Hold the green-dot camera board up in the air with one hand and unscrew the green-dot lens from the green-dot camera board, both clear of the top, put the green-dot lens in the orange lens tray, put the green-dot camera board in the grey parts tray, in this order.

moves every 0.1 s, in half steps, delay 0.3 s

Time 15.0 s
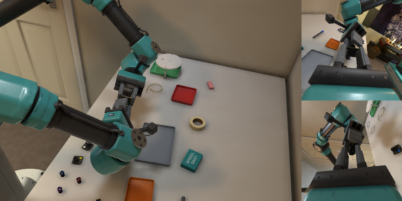C542 R483647406510500600530595497014 L485647411490500400404475509031

R500500500497500465500 L500502500503500535500
R500500500492500422500 L500502500508500578500
R500500500490500399500 L497502500510500601500
R500500500490500396500 L497502500513500604500
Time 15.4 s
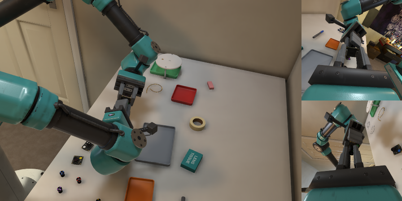C542 R483647406510500600534594497013 L484647411490500400405471509031

R500500500490500396500 L497502500511500605500
R500500500489500395500 L497502500511500605500
R500500500489500395500 L497502500511502605500
R500500500490500394500 L496500501510500606500
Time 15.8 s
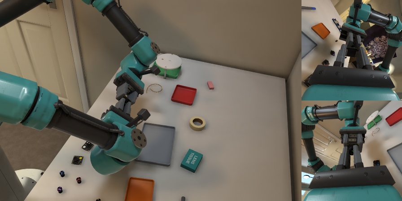C542 R483647406510500600588546491013 L484648411491500400450414505031

R500500500490500394500 L496500501511500605500
R500500500490500394500 L496498501511502605500
R500500500490500396500 L497498500511502605500
R500500500489500395500 L497498500511500605500
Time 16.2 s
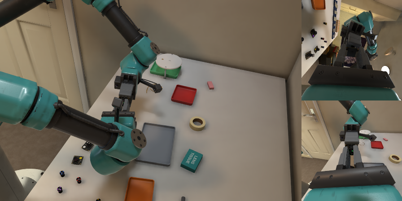C542 R483647406510500599595469490013 L483648411491500400526404498031

R500500500489500395500 L497496500510500604500
R500500500489498395500 L497496500510500604500
R500500500489500395500 L499496499511500605500
R500500500490500396500 L500496500511502605500
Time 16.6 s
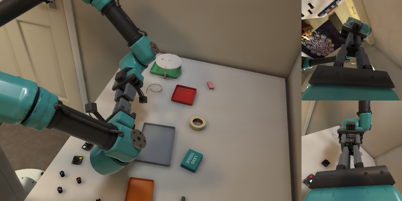C542 R483647406510500599544410495013 L483648411491500400587451492031

R500500500489500395500 L500496500510502606500
R500500500490500394500 L501498499510500606500
R501500499489500395500 L501498499511500605500
R501500499489500395500 L503498500511500605500
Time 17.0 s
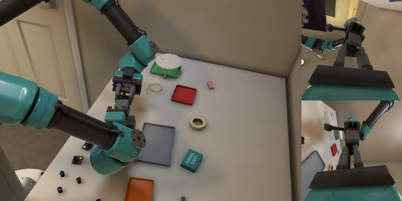C542 R483647406510500599467406503013 L483647411490500400595528490031

R500498500490500394500 L503498500511500605500
R500500497492500395500 L503498500511500605500
R500500497490500394500 L503500500513500606500
R500500497489500395500 L503500500511500605500
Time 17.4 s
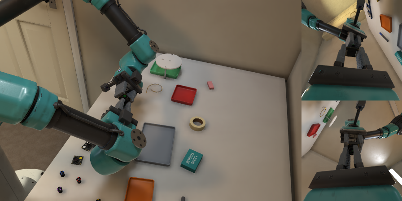C542 R483647406510500599410457509013 L483646411491500400547588495031

R500498497489500395500 L504500502510500604500
R500500497492500422500 L504502502508500578500
R500500497497500465500 L501502501503500535500
hold
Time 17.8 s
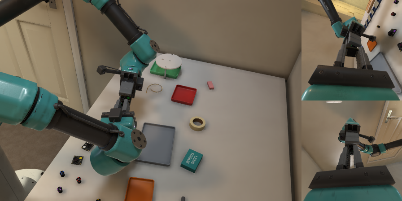C542 R483647406510500600407535509013 L484646411491500400470595503031

hold
R501500499506500544511 L500500503496500455500
R501500499510500589500 L497498503491500412500
R500500500511500608500 L497498503489500395500
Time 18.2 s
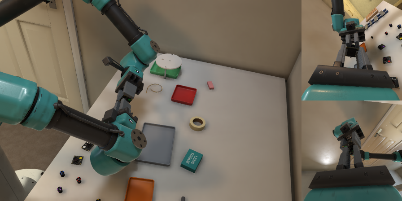C542 R483647406510501600419558508013 L484646411491499400447584505031

R499498501511500608500 L497500500489500392500
R500500500510500606500 L497502500489500392500
R500500500510500604500 L497502500489500395500
R500500500510500604500 L497502500489500395500
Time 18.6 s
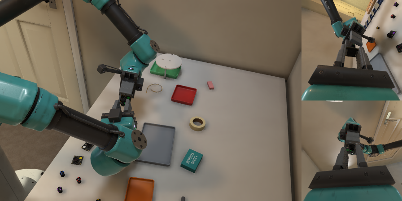C542 R483647406510500600400499510024 L484646411490500400506600499031

R500500500510500606500 L497502500489500395500
R500500500510500606500 L497502500489500395500
R501500501511500605500 L499504501489500395500
R501500501511500605500 L499504501489500395500
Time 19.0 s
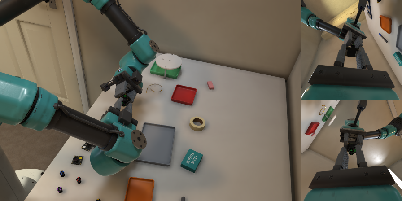C542 R483647406510500600431428507024 L483646411490500400575565493031

R499500501511500605500 L500504500487500396500
R499500501510500606500 L501502499489500395500
R500500500511500605500 L503504500490500396500
R500500500511500605500 L500502500489500395500
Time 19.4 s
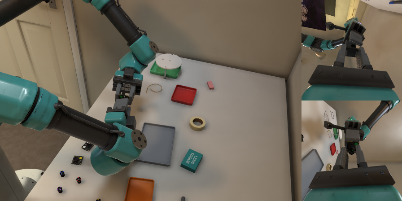C542 R483647406510500600503400500024 L482647411490500400599492490031

R500502500511500605500 L501502499489500395500
R500500500510500606500 L503502500489500395500
R500500500510500606500 L503502500489500395500
R500500500510500604500 L503500500489500395500
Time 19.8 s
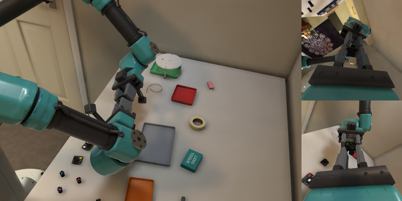C542 R483647406510500600573432492024 L483648411490500400564423494031

R501500501511500605500 L504500499489500395500
R501500501510500606500 L504500499489500392500
R500500500510500604500 L504498499489500395500
R500500500511500605500 L503496500489500395500
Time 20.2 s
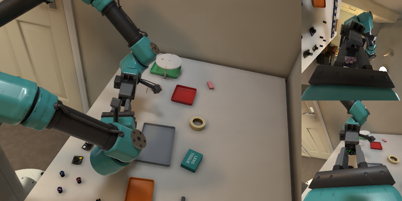C542 R483647406510500599599505490024 L483648411490500400490400501031

R500500500511500605500 L503498500489500395500
R500500500511500602476 L503498500489500398500
R500500500507500571500 L500498500492500430500
R500500500502500528500 L500498500
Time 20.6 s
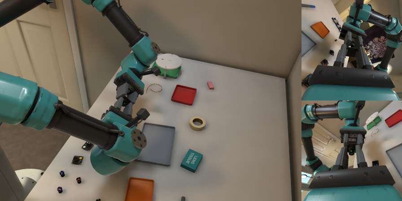C542 R483647406510500600566575494024 L484648411490500400422438508031

hold
R500500500500500497500 L500500500
R500500500497500465500 L500502500505500534500
R500500500492500422500 L499502501509500577500
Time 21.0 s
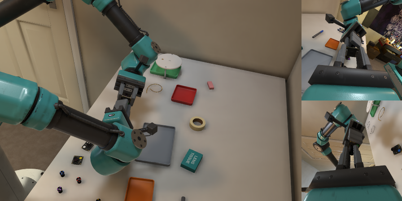C542 R483647406510500600530595497013 L485647411490500400404474510031

R500500500490500399500 L497502500511500599500
R500500500489500395500 L497502500511500605500
R500500500489500395500 L497502500511500605500
R500500500489500395500 L496502501511500605500
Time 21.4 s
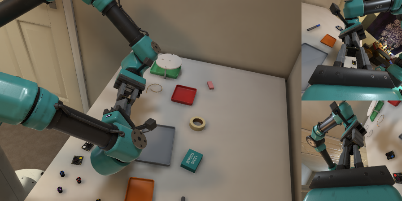C542 R483647406510500600564577494013 L484648411490500400420440508031

R500500500490500394500 L496502501511500605500
R500500500490500394500 L497500500511500605500
R501500499490500394500 L497500500511500605500
R500500500490500394500 L497498500511500605500
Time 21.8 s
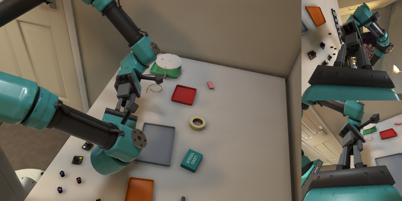C542 R483647406509500600599508491013 L484648411491500400486401501031

R500500500490500394500 L497498500510502606500
R500500500490500396500 L497498500510502606500
R500500500490500396500 L497498500511500605500
R500500500490500394500 L497496500511500605500
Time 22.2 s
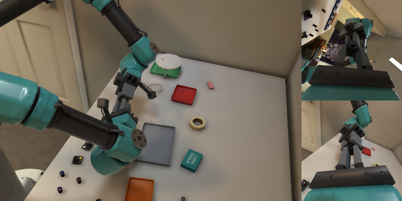C542 R483647406510500600575434493013 L483648411491500400561421494031

R500500500490500394500 L497496500511500605500
R500500500490500394500 L500496500510500606500
R500500500489500395500 L500496500510500606500
R501500499490500396500 L501496499511502605500
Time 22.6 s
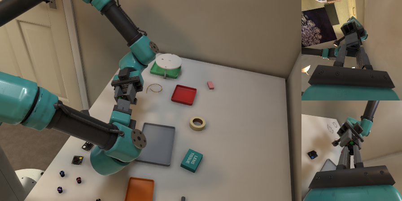C542 R483647406510500600506400499013 L483647411490500400599488491031

R501500499490500394500 L503496500511502605500
R501500499490500394500 L503498500511500605500
R499500499490500394500 L501498501510500606500
R499500499490500394500 L503498500510500606500
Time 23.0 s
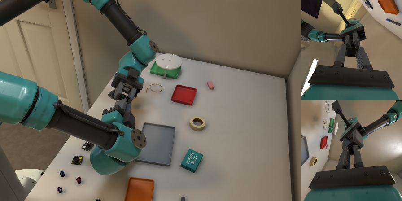C542 R483647406510500600434426507013 L483646411490500400577563492031

R500500497489500395500 L503500500511500605500
R500500497489500395500 L503500500511500605500
R500498497490500396500 L504500502511500605500
R500500497492500422500 L504502502508502578500
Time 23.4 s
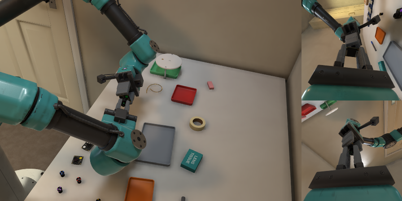C542 R483647406510500599401496510013 L483646411490500400509600499031

R500500497497500465500 L501502501503500535500
R500500497500500492500
L500500503500500500500
R500500497501500501511
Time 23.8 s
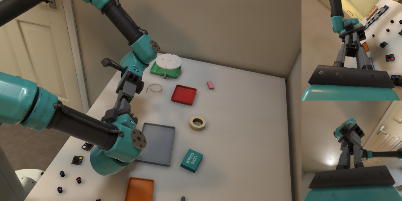C542 R483647406510500599418557508013 L484646411490499401448585505031

R500500497502500528500 L500500503498500472500
R500500500507500571500 L499498501493500429500
R501498501510500598500 L497498500489500403500
R500500500511500605500 L497500500487500396500
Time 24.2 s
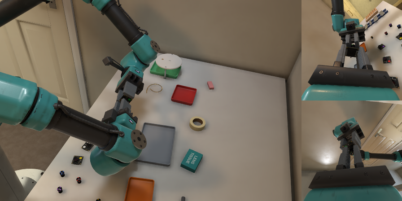C542 R483647405510500600417556508022 L484646411490500400449586505031

R500500500511500605500 L496502501489500395500
R499500501511500605500 L496502501489500395500
R499500501510500606500 L497500500489500395500
R500500500510500606500 L497502500489500395500
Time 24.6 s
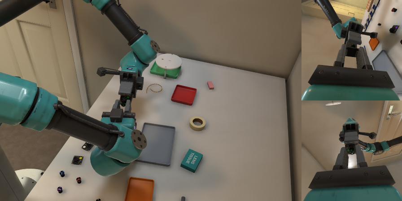C542 R483647405510500600401488510024 L483646411490499400517599498031

R501500501510500606500 L497502500487500394500
R501500501511500605500 L497504500487500394500
R500500500511500605500 L500504500489498395500
R500500500510500606500 L500504500489498395500
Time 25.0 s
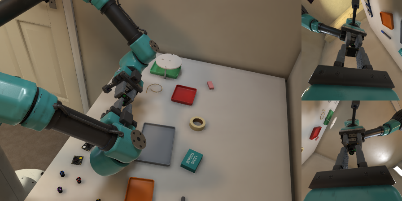C542 R483647406510500600440420506024 L483646411490500401582556492031

R500500500510500606500 L500504500489500395500
R500500500511500605500 L500504500489500395500
R500500500511500605500 L503502500489500395500
R500500500511500605500 L503502500489500395500
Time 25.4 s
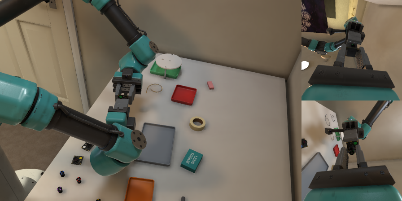C542 R483647406510500600515401499024 L483647411491500400598481491031

R500500500510500606500 L503502500490500394500
R500500500510500606500 L503502500490500394500
R500500503511500605500 L504500499489500395500
R501500501511500605500 L504500499489500395500
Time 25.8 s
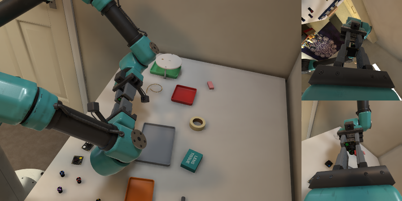C542 R483647406510500600580441492024 L483648411490500400555417495031

R500500500510500606500 L503500500489500395500
R500500500510500606500 L503498500487500394500
R500500500511500605500 L503498500487500394500
R500500500511500605500 L503498500489500395500
